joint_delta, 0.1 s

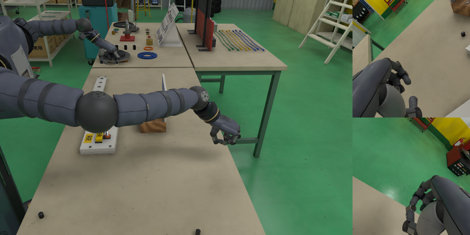R joints 85 32 -97 59 61 -51 51, 757 -266 69, 6 -1 -100, 98 -18 6, 3, tips 18 33 106, 18 58 108, 7 45 63, -10 42 57, -22 41 51. L joints 121 109 -118 126 80 -57 4, 401 419 123, 5 -1 -100, -96 26 -5, 14, tips 17 -27 106, 18 -67 108, 7 -44 74, -10 -40 66, -21 -39 60. Torso joints 655. Base. Camera 399 -925 621, 22 82 -52, 97 -24 3

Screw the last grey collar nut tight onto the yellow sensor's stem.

R503507499514495497508497t500505498i501493496m500500500r500500500l500501499 L500508504505501496497499t500500500i499500500m500500500l500500500 B494500500
